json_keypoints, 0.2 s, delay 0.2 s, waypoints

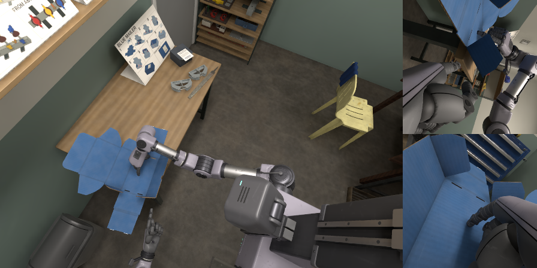R 659 -64 834, 0 2 -100, 4 100 2, 68, tips 15 -12 123, 25 98 126, 5 44 74, -11 40 66, -27 38 60. L 424 147 882, -23 -75 62, -58 62 52, 0, tips 33 -78 96, 30 -143 98, 5 -40 64, -11 -38 58, -27 -36 55. Base. Camera 334 120 1940, 10 -42 -90, -89 -44 10
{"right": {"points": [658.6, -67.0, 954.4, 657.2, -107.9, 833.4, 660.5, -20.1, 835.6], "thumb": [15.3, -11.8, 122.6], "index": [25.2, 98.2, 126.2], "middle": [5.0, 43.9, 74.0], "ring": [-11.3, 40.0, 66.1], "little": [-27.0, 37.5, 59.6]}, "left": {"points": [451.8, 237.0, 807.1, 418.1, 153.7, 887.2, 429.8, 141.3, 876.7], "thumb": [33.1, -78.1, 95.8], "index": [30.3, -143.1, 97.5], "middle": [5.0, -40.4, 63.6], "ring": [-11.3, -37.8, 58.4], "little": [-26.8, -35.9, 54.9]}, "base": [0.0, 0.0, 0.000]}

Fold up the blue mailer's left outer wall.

{"right": {"points": [655.5, -67.4, 945.6, 654.6, -101.2, 824.8, 657.0, -28.2, 826.5], "thumb": [15.0, -7.4, 123.7], "index": [24.6, 90.5, 127.8], "middle": [5.0, 44.1, 73.5], "ring": [-11.5, 40.1, 65.7], "little": [-27.3, 37.6, 58.9]}, "left": {"points": [464.4, 257.5, 748.2, 417.6, 172.1, 819.1, 433.5, 160.5, 812.7], "index": [30.5, -145.2, 94.6], "middle": [5.0, -40.0, 64.0], "ring": [-11.4, -37.6, 59.3], "little": [-26.5, -36.0, 54.8]}, "base": [-0.4, -0.5, 0.000]}
